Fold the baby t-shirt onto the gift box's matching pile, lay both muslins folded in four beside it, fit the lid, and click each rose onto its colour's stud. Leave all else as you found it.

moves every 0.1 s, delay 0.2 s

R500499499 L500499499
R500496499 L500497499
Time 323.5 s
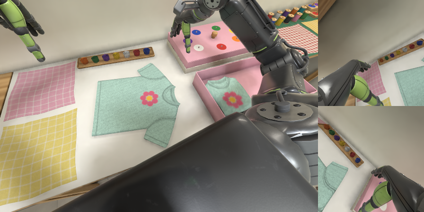C560 R522580373501600499454501589096t515488623i521606624m504606625r487607622l472604602e593569323 L425548325500600500545500411096t515512623i521394624m504394625r487393622l472396602e383524251 E473560

R499490498e500492500 L499491498e500492500
R499483498e500483500 L499482498e499483499
R499476499e500478500 L499476498e500478500
R500472499e498477502 L500472499e501476501
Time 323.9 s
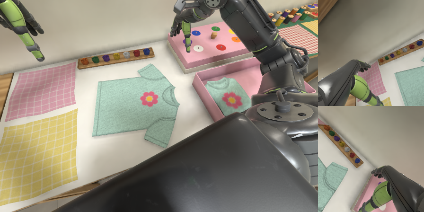C560 R522579373501600499454501589096t515488623i521606624m504606625r487607622l472604602e593570323 L425548325500600500545500411096t515512623i521394624m504394625r487393622l472396602e383525251 E473560

R500472499e498478502 L500473499e501476501
R500476499e499479501 L500476499e500478500
R499479498e500479500 L500480498e500480500
R499479498e500480500 L499480498e500481500
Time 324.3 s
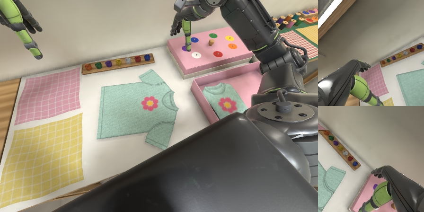C560 R522578373501600499454501589096t515488623i521606624m504606625r487607622l472604602e593570323 L425546325500600500545500411096t515512623i521394624m504394625r487393622l472396602e383524251 E473560

R500479499e500481500 L499480498e500481500
R500480499e500481500 L499477499e500480500
R500484499e501482498 L499476500e501479502
R500491499e502487498 L499480501e502483503
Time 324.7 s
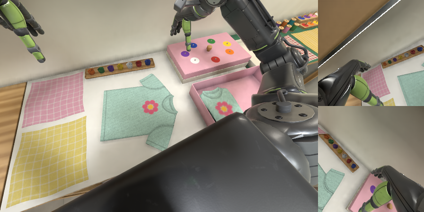C560 R523578373501600499454501589096t515488623i521606624m504606625r487607622l472604602e593569323 L425549324499600502545502411096t515512623i521394624m504394625r487393622l472396602e383525251 E473560

hold
hold
hold
hold
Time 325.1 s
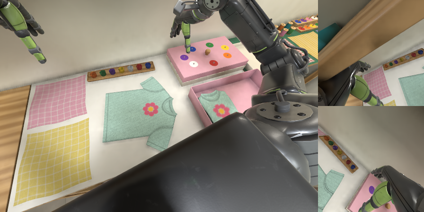C560 R522580373501600500454501589096t515488623i521606624m504606625r487607622l472604602e593569323 L425548325499600505545504411096t515512623i521394624m504394625r487393622l472396602e382524251 E473560

hold
B495497497
B483491491
B469484484
B458479478
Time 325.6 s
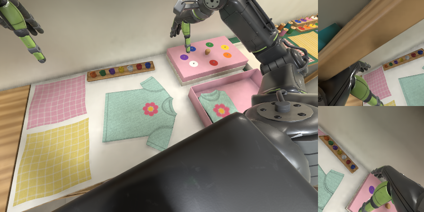C560 R522580373501600499454501589096t515488623i521606624m504606625r487607622l472604602e594569323 L425548325500600505545505411096t515512623i521394624m504394625r487393622l472396602e383524250 E473560

B450475474
B448474473
B449475474
B456478477
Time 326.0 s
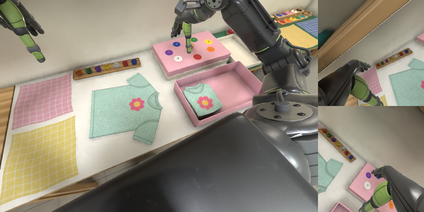C560 R523580372501600499454501589096t515488623i521606624m504606625r487607622l472604602e595568321 L426548324500600501545501411096t515512623i521394624m504394625r487393622l472396602e383523250 E473560

B466483482
B479490489
L496501501
hold
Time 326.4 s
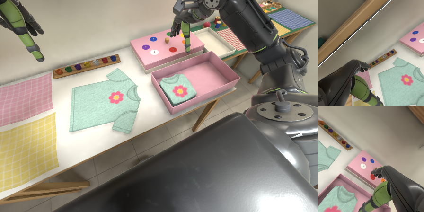C560 R522580373500600500454500589096t515488623i521606624m504606625r487607622l472604602e591569324 L424547325500600501545501411096t515512623i521394624m504394625r487393622l472396602e381524252 E473560

hold
hold
hold
hold
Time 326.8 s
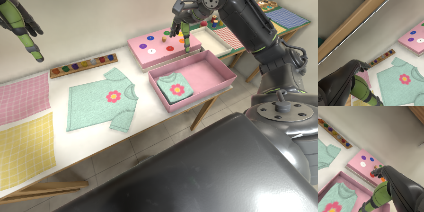C560 R522580373501600499454501589096t515488623i521606624m504606625r487607622l472604602e593569323 L424548325500600500545500411096t515512623i521394624m504394625r487393622l472396602e383524250 E473560

hold
hold
hold
hold
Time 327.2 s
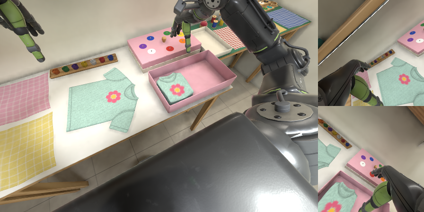C560 R522580373501600499454501589096t515488623i521606624m504606625r487607622l472604602e593569323 L425548325500600501545501411096t515512623i521394624m504394625r487393622l472396602e382524251 E473560

R495499498t500501500i500499500m500499500r500499500 L498502500t500499500i500501500m500501500r500501500l500501500
R490499497500501500500i500499500m500499500r500497500l500498501 L495506501500501500500i500501500m500501500r500503500l500502501
R483501497t500512503i500493502m500494500 L491511503t500489503i500506502m500505500
R477501498501502500500t500504501i500496501m500495500r500496500l500497501 L487516505500501500500t500496501i500504501m500505500r500504500l500502501
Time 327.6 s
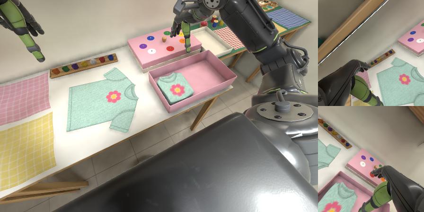C560 R522580373501600499454501589096t515488623i521605624m504606625r487606622l472604602e593569323 L425548325500600500545500411096t515512623i521395624m504394625r487393622l472396602e383524251 E473560

R471504497t500504501i500497501m500501500r500497500l500498501 L484520507500502500500t500494501i500505501m500500501l500502501
R467505496500502500500t500507501i500496501m500501500r500495500l500496502 L482524508500503500500t500499499i500502500m500504500r500504500l500501501
R467507496500503500500t500504501i500498501m500498500r500496500 L482525508i500498499r500504500
R467508496501503500500t500516502i500492501m500493500r500495500l500496502 L482526508501502500500t500498499i500496498r500505500l500505503
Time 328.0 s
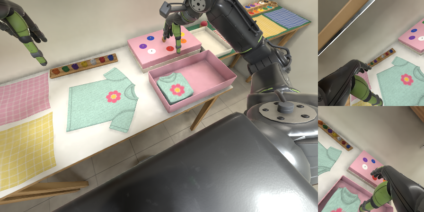C560 R512581372501600500456501590091t515495625i521600626m504602625r488602622l472601604e584572328 L420555328500600500543500410089t515505625i521403627m504398626r488398622l472399604e380529250 E473560

R469510496501503500500t500499499i500499499m500495500r500496500 L483526508501503500500i500496498m500504500r500504500l500503501
R470511497501503501500i500495498m500495500r500495500l500495502 L483527508500503500500t500495500i500502498m500505500r500505500l500503502
R471512497500503501500t500494498i500501499m500495500r500496500 L484527508500502500500i500503498m500505500r500504500e496512495
R472512497500502500500t500500499i500497500m500495500r500495500l501495502 L485527508500502500500t500491501i500495499m500502500r500501500l500503501
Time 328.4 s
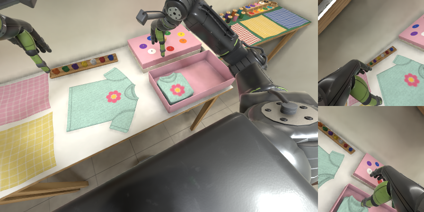C560 R499585371501600500460501592075t515506626i521593627m504598625r488596622l472597606e572576332 L412567332500600500540500408083t515502624i521405627m504403625r488404622l472402606e378536247 E473560

R473513497501502500500t500503500i500496500m500495500r500495500 L485527508500502500500t501477500i500502501m500506500r500502500l501504502
R474514498501503500500t500504500i500497500m500495500r500495500l500495501 L485527508501503500500t500495500i500508499m500505500r500505500l501504502
R475516497500503500500t500504500i500497500m500495500r500496500l500496501 L485527507i500507499m500505500l500506502
R477515497500503501500t500509500i500496500m500495500r500495500l500495500 L486527507500502500500t499505500i500504499m500505500r500505500l500507502
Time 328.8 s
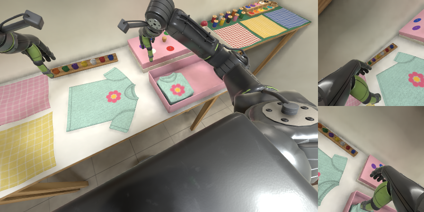C560 R486591371501600500464500593075t515501625i521591626m504592625r488590622l473591608e561579334 L406579336500600499536499407069t516490625i521404627m504408625r488407622l472405607e377542246 E473560

R478516498501503501500t500503500m500495500r500495500 L486528507500503500500i500502500m500505500r500505500l500506501
R479517498501502500500t500508500i500491500m500495500r500495500l500495500 L487528508t500496500i500503500m500505500r500505500l500506500
R480517498500502500500t500503500i500496500m500495500r500495500e484504498 L487528507501502501500i500503500m500505500r500505500
R482517499500503500500t500503500i500496500m500495500r500496500l500496500 L488528507501503501500t500497500i500508500m500505500r500505500l500504500
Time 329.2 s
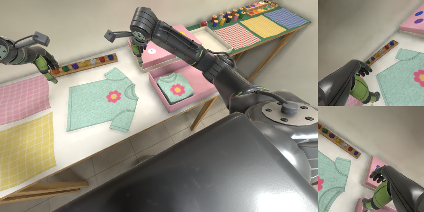C560 R476598370500600500468500595062t515508625i521586626m504585625r488584622l473584609e552583334 L399591340501600500533499405061t515490625i521413626m504415625r488414622l472413609e376548245 E473560

R483518499t500503500i500496500m500495500 L488528507500503500500t500496500i501503500m500504500r500505500l500503500
R483520498t500504500r500498500 L489529507500502500500i501504500m500503500
R484521499t500504500 L489528506t500494499i500503499
R486524499t500507499i500496499m500497499 L489529506t501485498i499510499m500505499r500501500l500501500e504511505
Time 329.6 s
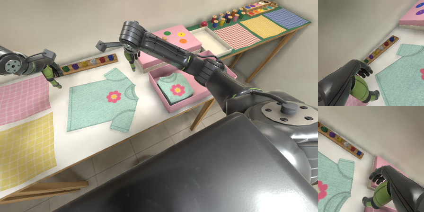C560 R468607370501600500471501596052t515512625i521580626m504579625r488578622l473580609e545585332 L394604344500600500529500404051t515486625i521419626m504421625r488420622l472419609e377554246 E473560

R487526499t500502500i500499500m500499500 L490529506t500496500i500503500m500502500e505510507
R488526499 L491528506t500504500m500499500
R491524499 L492525504t499508501i500497500
R493520499l500499500 L494520503i500499500m500499500r500501500
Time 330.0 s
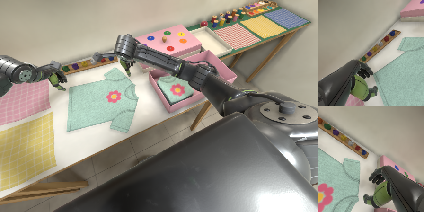C560 R461618370501600500471501596042t515519624i521576625m504576625r488577622l473579609e540589330 L389617347500600500528500404034t516475623i521426625m504425625r488422622l472421609e379559248 E473560

R496514499 L496514503
R497510499 L498510502
R499505500 L500504500
L500500499
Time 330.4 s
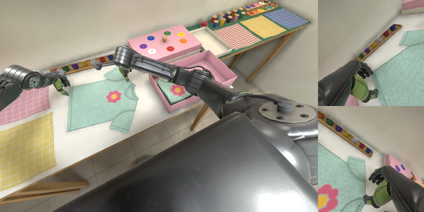C560 R457627370501600500472501596044t515517625i521577626m504576625r488577622l473579609e538592328 L386627349500600500528500404044t515483624i521424625m504423625r488423622l472421609e381564250 E473560

hold
hold
hold
hold
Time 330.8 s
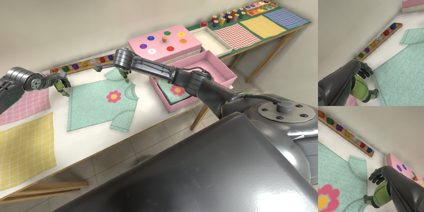C560 R457628370501600500472500596044t515517625i521577626m504576625r488577622l473579609e537593327 L385628349500600500528500404044t515483624i521424625m504423625r488423622l472421609e381565250 E473560

R501498499 L502498499
R502497499 L503497499
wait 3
R500502499 L501502500
R500506499500500501500 L501506500
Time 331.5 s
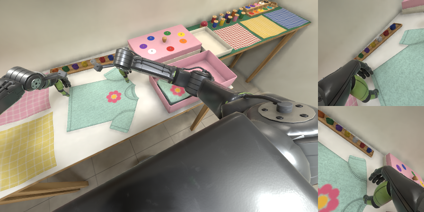C560 R457628370501600500472500596044t515517625i521577626m504576625r488577622l473579609e538593327 L386628349500600500528500404044t515483624i521424625m504423625r488423622l472421609e381565250 E473560

R500509499 L502508500
R500509500 L503508500
R499509499 L502509500
R499509499 L501509500
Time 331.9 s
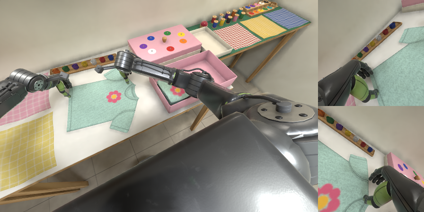C560 R457631370500600500472500596044t515517625i521577626m504576625r488577622l473579609e538594327 L386631349500600500528500404044t515483624i521424625m504423625r488423622l472421609e382566251 E473560

R500508499 L501508500
R500506500 L502506500
R500503499 L502503500
R500501499
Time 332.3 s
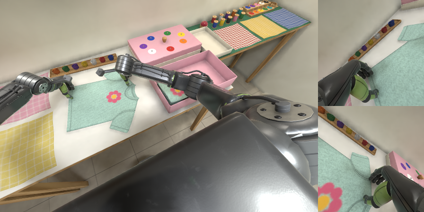C560 R456635370500600500472500596044t515517625i521577626m504576625r488577622l473579609e537595325 L386635349500600500528500404044t515483624i521424625m504423625r488423622l472421609e383568251 E473560

hold
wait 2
R501500499 L501500499
R501501499 L501501499
R501502499 L501502499
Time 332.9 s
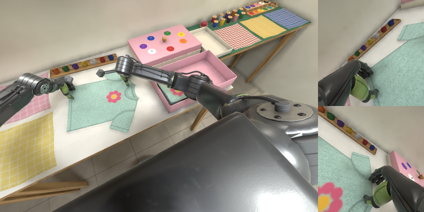C560 R456636370500600500472500596044t515517625i521577626m504576625r488577622l473579609e537596325 L386636350500600500528500404044t515483624i521424625m504423625r488423622l472421609e383569252 E473560

R501502500 L501502499
R501503500 L501502499
R501503499 L501503499
hold
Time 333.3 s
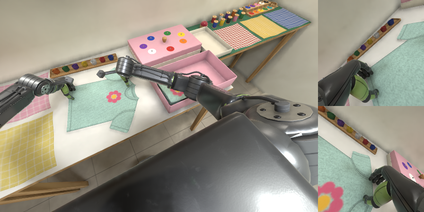C560 R456637370500600500472500596044t515517625i521577626m504576625r488577622l473579609e537596325 L386637350500600500528500404044t515483624i521424625m504423625r488423622l472421609e383569252 E473560

L501503499t500499500
R501503500 L501504499499501500500
Rt501500500
Lt501499500m499500501
